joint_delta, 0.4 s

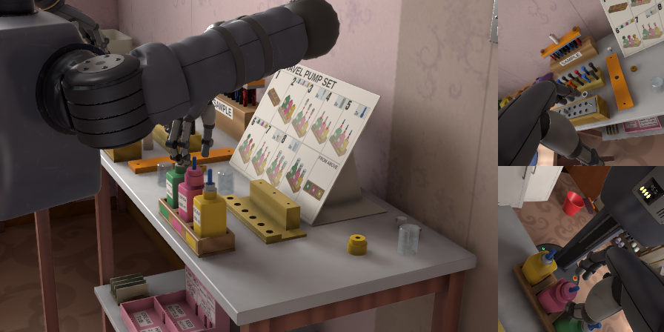R joints 103 12 -106 93 -44 92 63, 375 -17 976, 0 0 -100, -98 -19 0, 44, tips 16 17 125, 23 76 125, 6 76 126, -10 41 66, -21 40 59. L joints 1 73 34 130 77 -96 29, 397 395 1080, 0 0 -100, -100 0 0, 96, tips 15 12 123, 21 -106 124, 4 -106 125, -13 -107 122, -28 -104 102. Torso joints 671. Base. Camera -428 -1013 1413, 65 68 -34, 73 -68 1

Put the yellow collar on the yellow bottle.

R534520493493442626287501t499500499i500500500m500500500l500500500 L500500501500500499500500 B500500500
